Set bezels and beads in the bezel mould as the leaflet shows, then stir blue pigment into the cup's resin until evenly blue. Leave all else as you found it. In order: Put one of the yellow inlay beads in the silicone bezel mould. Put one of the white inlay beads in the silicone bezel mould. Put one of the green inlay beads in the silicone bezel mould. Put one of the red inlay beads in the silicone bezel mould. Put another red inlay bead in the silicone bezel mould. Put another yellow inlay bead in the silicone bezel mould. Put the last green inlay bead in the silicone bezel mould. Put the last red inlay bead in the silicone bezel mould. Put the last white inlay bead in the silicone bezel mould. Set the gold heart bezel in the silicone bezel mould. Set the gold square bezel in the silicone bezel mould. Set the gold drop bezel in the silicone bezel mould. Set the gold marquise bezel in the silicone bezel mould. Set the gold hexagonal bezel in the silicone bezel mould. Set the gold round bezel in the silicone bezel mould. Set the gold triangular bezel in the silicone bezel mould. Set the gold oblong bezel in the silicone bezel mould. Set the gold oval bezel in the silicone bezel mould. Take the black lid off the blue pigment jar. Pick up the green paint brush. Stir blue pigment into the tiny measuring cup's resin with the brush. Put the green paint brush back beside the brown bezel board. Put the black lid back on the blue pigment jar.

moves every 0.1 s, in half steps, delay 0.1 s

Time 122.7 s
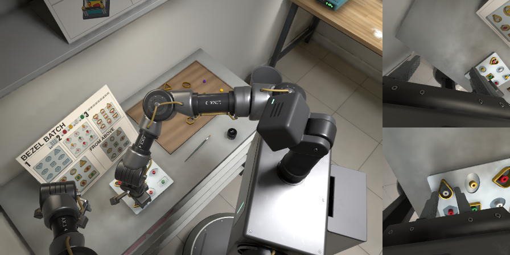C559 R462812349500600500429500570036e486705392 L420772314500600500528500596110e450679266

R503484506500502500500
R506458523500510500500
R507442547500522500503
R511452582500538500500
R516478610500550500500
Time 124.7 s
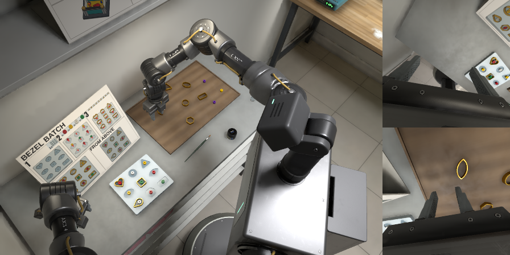C559 R476803452500600499575500566039e525699464 L420772314500600500528500596110e450679266

R509546563500530500500
R505538529502514500500
hold
hold
hold
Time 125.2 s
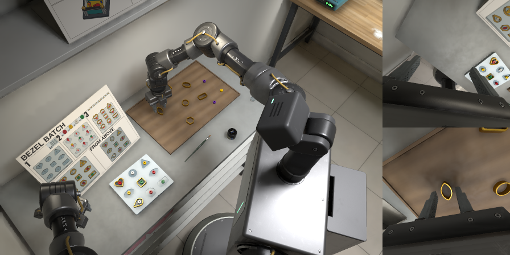C559 R477809460500600500584500555039e527704465 L420772314500600500528500596110e450679266

hold
R502502496
R505506494
R505510494
R502514498
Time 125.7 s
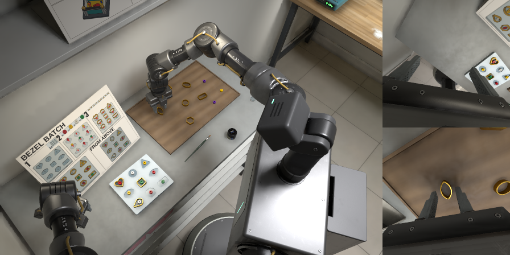C559 R478810460500600500584500555039e527705465 L420772314500600500528500596110e450679266

R500516500
R500516500
R500512500
hold
hold
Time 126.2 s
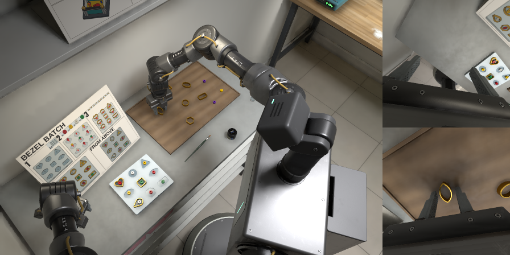C559 R478814460500600500584500555039e527707464 L420772315500600500528500596110e450679266

R500498498500500500482
hold
R500500500
R500502500
hold
R500502500500500500495
hold
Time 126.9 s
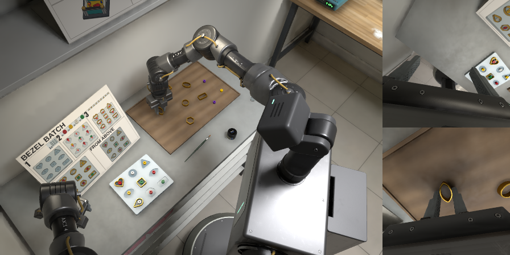C559 R478813460500600500584500555025e527707464 L420772314500600500528500596110e450679266

hold
R500490500
R498474496500502500500
R498448478500512500500
R500434450500524500500e503462508
R496448411500544500500e492474497
R495476381498560500500e470500481
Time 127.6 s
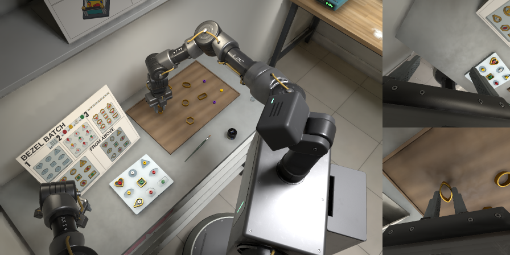C559 R477804454499600500589500545025e527701465 L420772315500600500528500596110e450679266

R493496362498568498500
R493500362498568498500
R493500360500570498500
R495500363500570500500
R495500361500572500500e437526435
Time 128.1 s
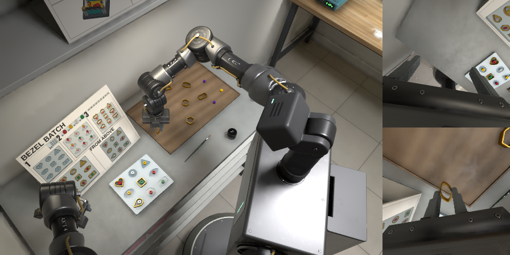C559 R476802421500600500600500491025e516707455 L420772315500600500528500596110e450679266

R495500361500572500500e430510424
R493500362500570500500e427504413
R493504366498568500500e430496408
R496526393498554500500e447512418
R498544429500536500500
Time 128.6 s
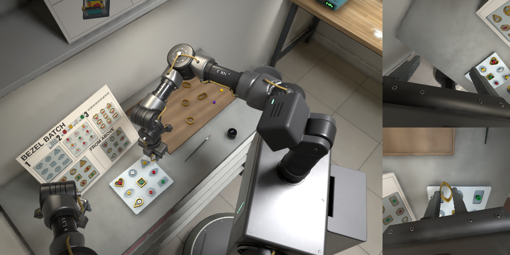C559 R475803388500600500578500438025e500708435 L420772314500600500528500596110e450679266

R502540466500520500500
hold
R500502500
hold
hold
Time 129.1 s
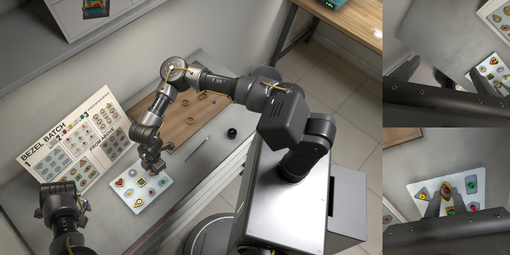C559 R475809382500600500570500429025e498713431 L420772315500600500528500596110e450679266

R498504498
R496510498500498500500
R496514498
R498514500
R502512500
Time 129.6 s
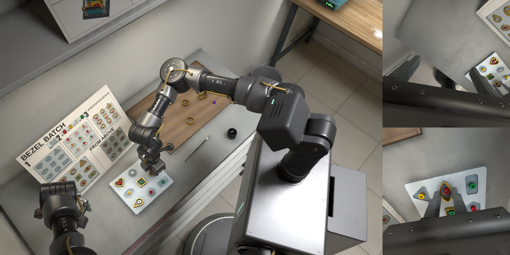C559 R474811381500600500571500429025e498714430 L420772314500600500528500596110e450679266

R502510500
R502510500
hold
hold
R500500500
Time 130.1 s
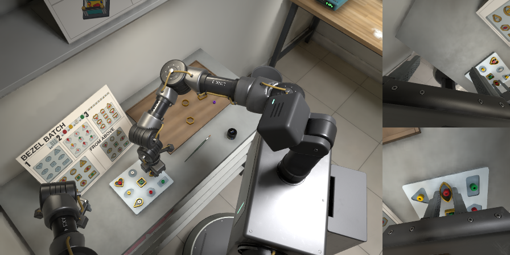C559 R474812381500600500571500429025e498715429 L420772314500600500528500596110e450679266

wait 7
R500500500500500500514
R500500500500500500507
hold
hold
hold
hold
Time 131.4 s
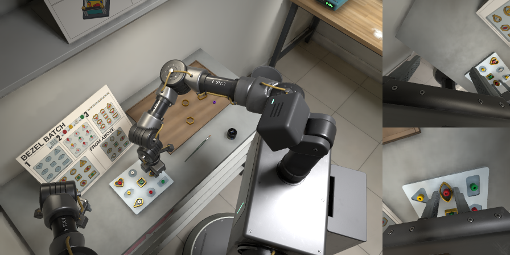C559 R474812381500600500571500429032e498715429 L420772314500600500528500596110e450679266

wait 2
R500490500
R502476504
R512454519500494500500
R528440541500486498516
R546452576500476500500
R561478601500470500500
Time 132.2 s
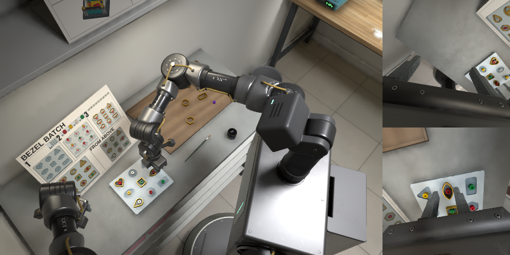C559 R477803386500600500575500434046e502708438 L420772314500600500528500596110e450679266

R569496616500466500500e579480603
R571500619498464498500e588480598
R571500617500462498500e594478593
R570500612500464500500
R570500612500464500500
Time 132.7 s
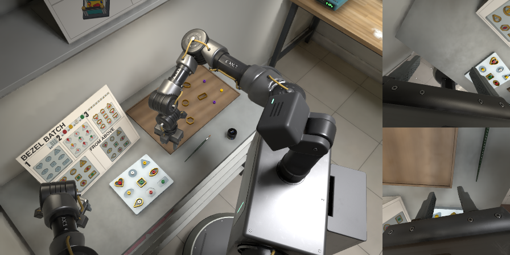C559 R494802414500600500591500458048e523703462 L420772315500600500528500596110e450679266

R571500617500464500500
R569502616500464500500
R568508612500466500500e609484548
R552528588500472500500
R536544558502480500500
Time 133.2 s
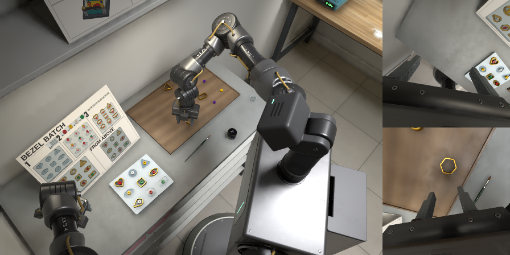C559 R510803442500600499599500486048e550700476 L420772315500600500528500596110e450679266

R517538526
hold
R500502502500500500500
hold
hold
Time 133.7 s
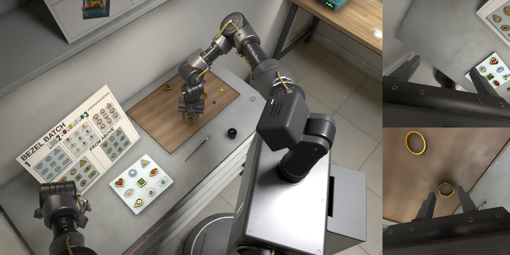C559 R513809447500600500600500493048e552703477 L420772314500600500528500596110e450679266

R500510500500502500500
R498518500
R498522500500502500500
R500518500
hold
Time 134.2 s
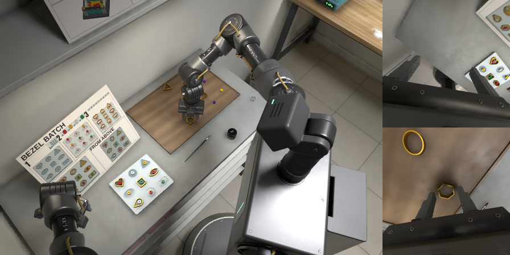C559 R513812447500600500600500491048e552705476 L420772314500600500528500596110e450679266

R502504500
hold
R500500500500500500482
hold
R500502500
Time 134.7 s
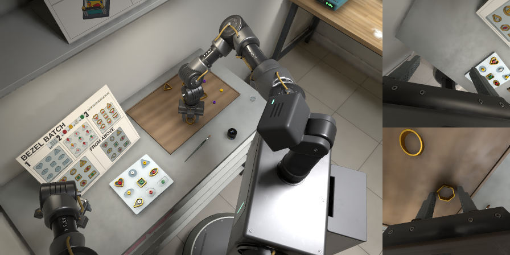C559 R513813447500600500600500491043e552705476 L420772314500600500528500596110e450679266

hold
hold
R500502500500500500494
hold
hold
R500490498
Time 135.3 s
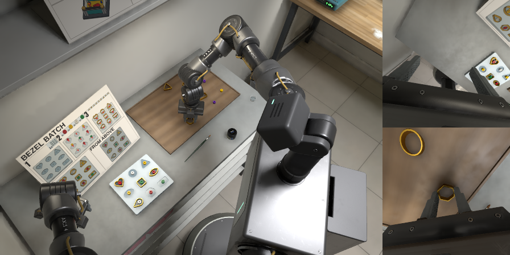C559 R513813447500600500600500491034e551705476 L420772314500600500528500596110e450679266

R498474496
R492450481
R482436462500496500500
R468448428500492498500
R455474402500488498500e402494461
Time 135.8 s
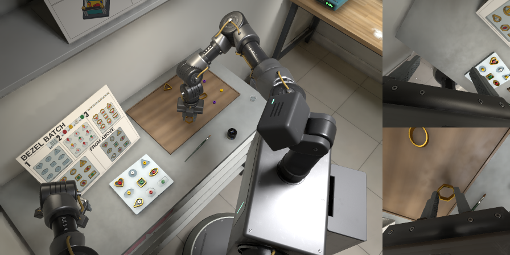C559 R510803441500600500600500494034e548701476 L421771315500600500528500596110e450679266

R444492385500486500500
R443498383500486500500
R445500381500488500500
R447500381500488500500
R447500383500486500500e395508412
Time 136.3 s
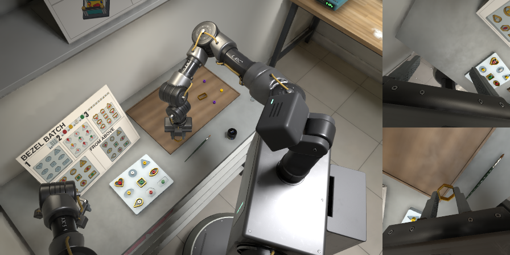C559 R497802412500600500600500504034e521703460 L420772314500600500528500596110e450679266

R447500383500486500500
R445500383500486500500
R445500381498488500500
R447498383498488502500
R447498381500488502500e434504388
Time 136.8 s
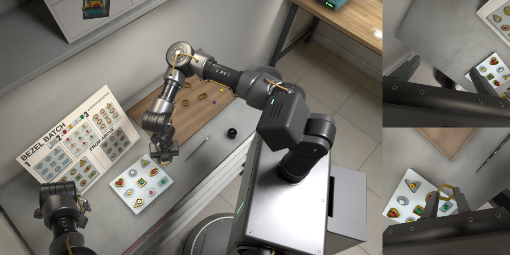C559 R484802384501600500599500515034e500706436 L420772314500600500528500596110e450679266

R447502383500486502500e441504383
R448508388500486500500e451506384
R459528413500490500500
R472542443500494502500
R489536475
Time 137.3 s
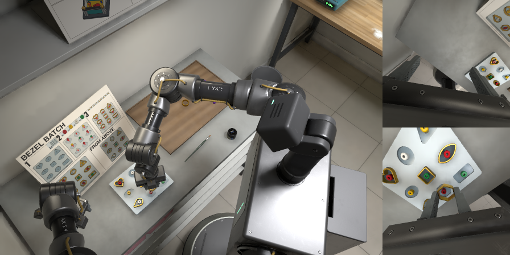C559 R473806360501600500597499525034e490709412 L420772314500600500528500596110e450679266

R497516494
R500502502
hold
hold
R500504500500500498500
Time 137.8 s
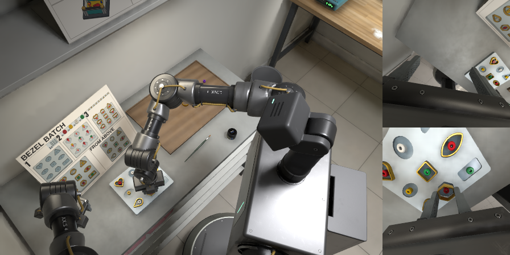C559 R473809359500600500597500525034e490711411 L420772314500600500528500596110e450679266

R502510502
R502514502
R502514502
R500514500
R500512500
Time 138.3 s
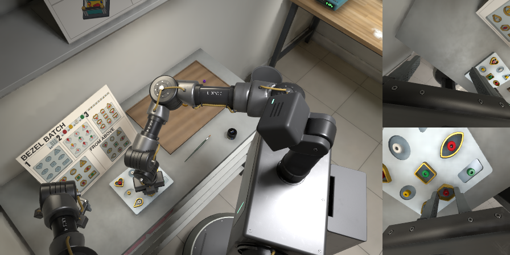C559 R473811360501600500597499525034e490713410 L420772314500600500528500596110e450679266

hold
hold
hold
R500502500
R500496500
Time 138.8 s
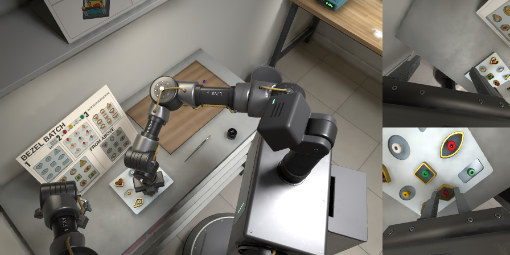C559 R473811360501600500597499525034e490713410 L420772314500600500528500596110e450679266

R500494500
hold
hold
hold
hold
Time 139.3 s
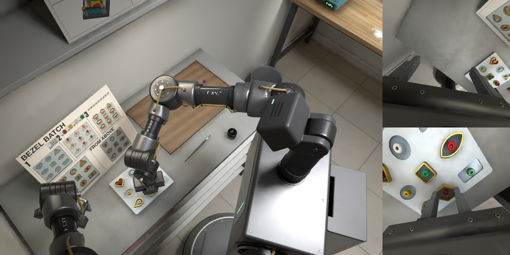C559 R473811360500600500597500525034e490713410 L420772314500600500528500596110e450679266

R500502498
R500504498
R500506498
R500508498
R500508500
R500506500
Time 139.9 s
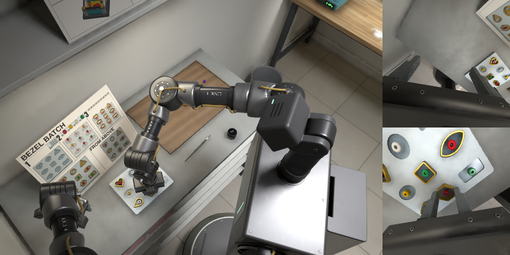C559 R473812359500600500597500525034e490714410 L420772314500600500528500596110e450679266

R500504500
hold
hold
R500500500
hold
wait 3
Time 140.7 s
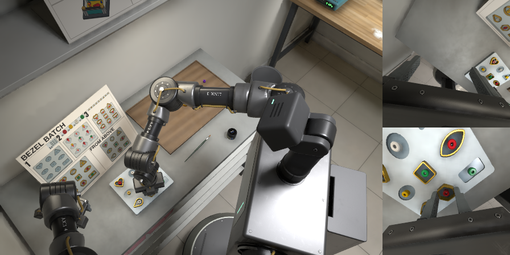C559 R473812359500600500597500525034e490714410 L420772314500600500528500596110e450679266

hold
hold
hold
R500500500500500500514
R500500500500500500507
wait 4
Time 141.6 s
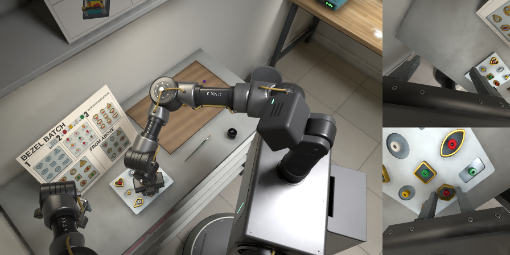C559 R473812359500600500597500525041e490714410 L420772314500600500528500596110e450679266

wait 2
R500490500
R502478504
R507456525
R516442552500500502506
R528454588
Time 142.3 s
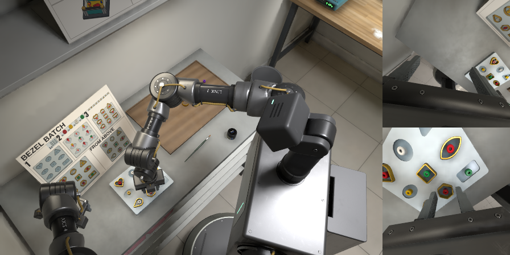C559 R474805364500600500597500525041e491709416 L420772314500600500528500596110e450679266

R537478615500500500500
R542496631e555486617
R541500633e564484614
R542502631e572484611
R542502631e581486606
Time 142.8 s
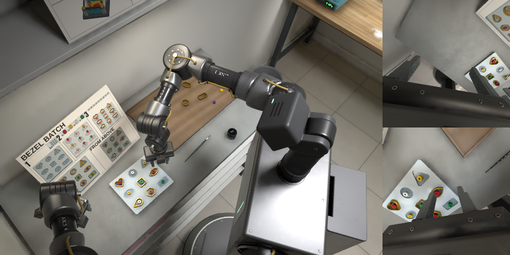C559 R483802394500600500597500525047e504704443 L420772315500600500528500596110e450679266

R542500631e587482600
R542500631
R542500631
R542500631
R542500631
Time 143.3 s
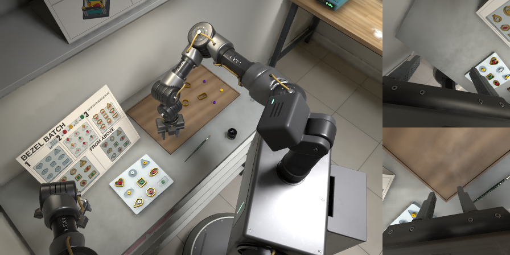C559 R493802425500600500597500525047e527701465 L420772315500600500528500596110e450679266

R542500631
R542498631e591484546
R542500631e584482538
R540502631
R538508627
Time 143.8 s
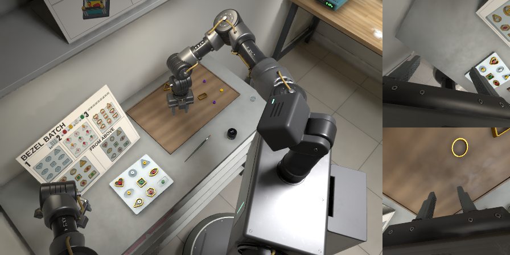C559 R503802457500600500597500525047e549697476 L420772314500600500528500596110e450679266

R531526600
R522546569
R510540533
hold
hold
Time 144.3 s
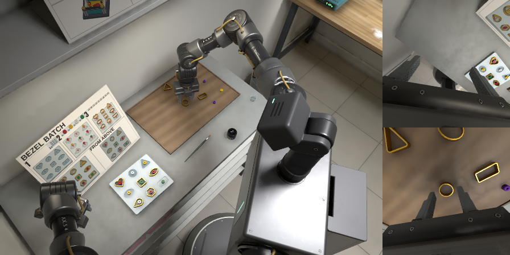C559 R507809473500600500597500525047e554700478 L420772315500600500528500596110e450679266

hold
hold
hold
R502508498
R502518498
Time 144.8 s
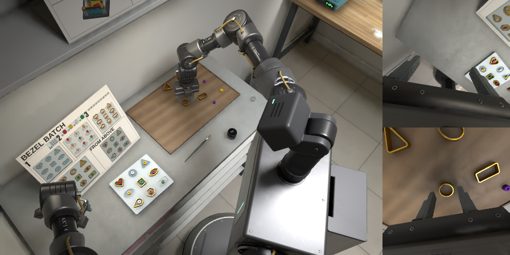C559 R507810473500600500597500525047e554701478 L420772315500600500528500596110e450679266

R502522498
R502518498500500500482
R500510500
R500506500
hold
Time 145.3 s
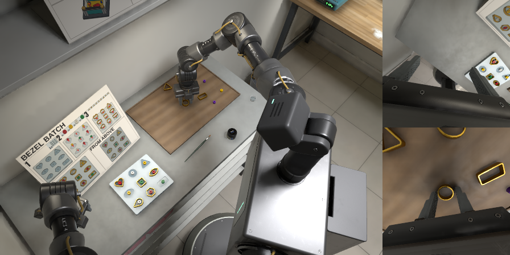C559 R508813472500600500597500525034e553703477 L420772314500600500528500596110e450679266

hold
hold
R500502498500500500495
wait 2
R500490498
R498474496
R486448478
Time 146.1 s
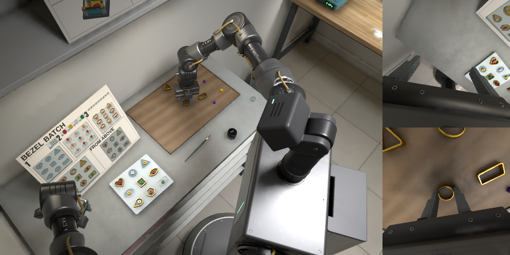C559 R507811472500600500597500525033e554702477 L420772315500600500528500596110e450679266

R473434455e482464498
R452448422
R437476396
R429496381
R427500379e398510454
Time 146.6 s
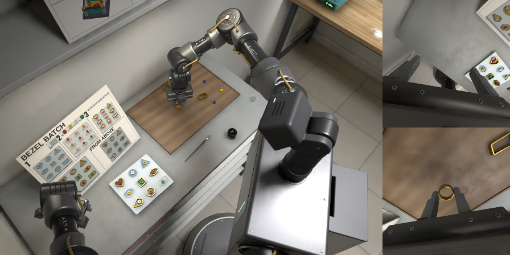C559 R496802453500600500597500525033e542698474 L420772314500600500528500596110e450679266

R427500377e395510446
R427498377e396510438
R429498379e399508430
R427498377
R427500377
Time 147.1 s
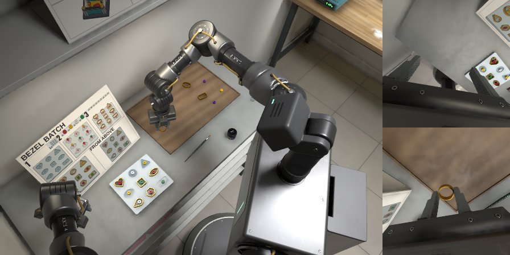C559 R479802424500600500597500525033e517700458 L420772314500600500528500596110e450679266

R427500379
R427500379
R427500379
R427500377
R431506384e437510382
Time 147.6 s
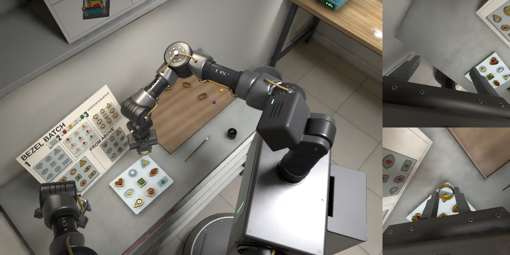C559 R461802394500600500597500525033e498704433 L420772314500600500528500596110e450679266

R444526405
R461544435
R481538470
hold
R500502502
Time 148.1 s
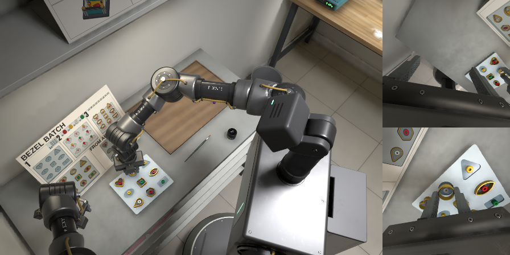C559 R452809380500600500597500525033e491709416 L420772314500600500528500596110e450679266

hold
hold
R502506500
R502510500
R502514502
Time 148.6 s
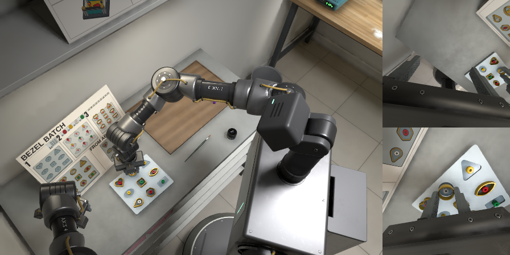C559 R453810380500600500597500525033e491710416 L420772314500600500528500596110e450679266

R500514502
R500514500
R500512500
hold
hold
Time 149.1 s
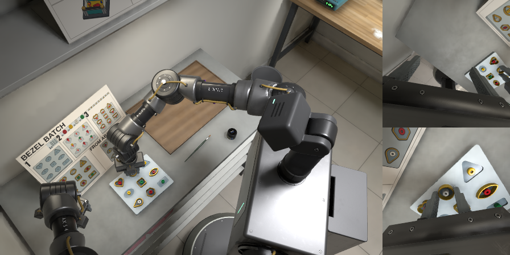C559 R453812380500600500597500525034e492712415 L421771314500600500528500596110e450679266

R502506502500500500504
hold
hold
R502506502500500498500
hold
hold
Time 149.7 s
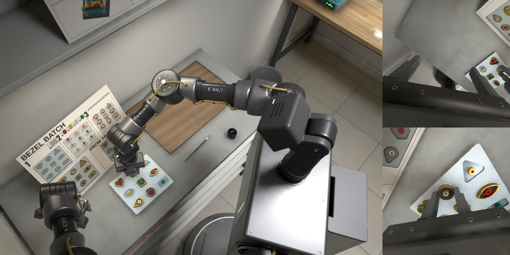C559 R453812380500600500597500525033e492712415 L420772314500600500528500596110e450679266

R502498502
R502490502
hold
R502492502
hold
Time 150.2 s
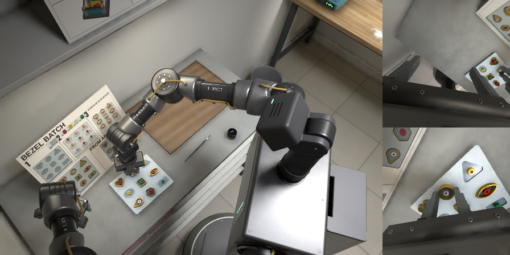C559 R453811380500600500597500525033e492711416 L420772314500600500528500596110e450679266

hold
hold
R500502498
R500504498
R500506498
R500508500
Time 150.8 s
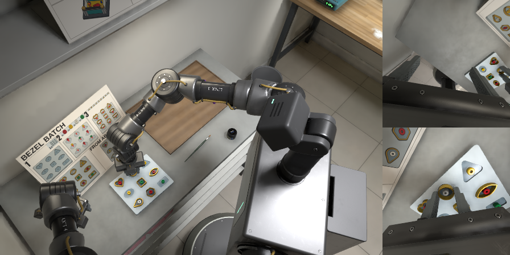C559 R453811380500600500597500525033e492711416 L420772314500600500528500596110e450679266

R500508500
R502508500
hold
hold
R500500500
hold
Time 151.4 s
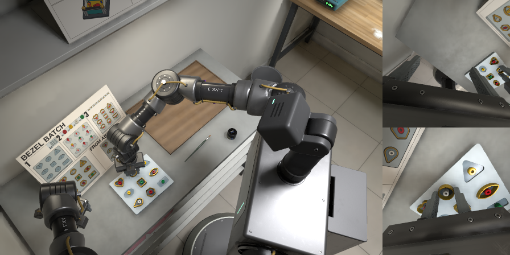C559 R453812380500600500597500525033e492712416 L420772314500600500528500596110e450679266

hold
hold
R500500500500500500514
R500500500500500500507
hold
hold
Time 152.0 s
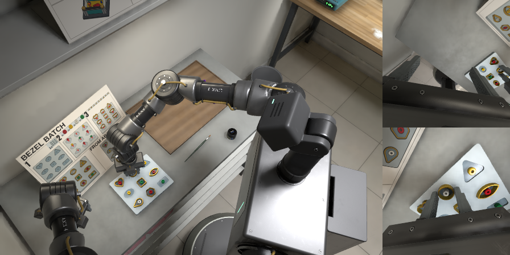C559 R453812380500600500597500525044e491712415 L420772314500600500528500596110e450679266

hold
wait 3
R502492502
R503480506
R509456525500504500500
R517440550500506500509
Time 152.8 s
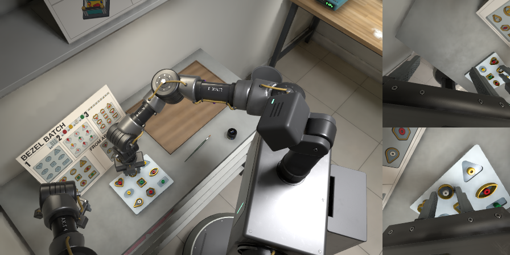C559 R453810381500600500597500525040e492709418 L420772314500600500528500596110e450679266

R526452587500510500500
R535478617500514500500
R541498633500516500500
R539500635500516500500e560488595
R539500633500516500500e564486590
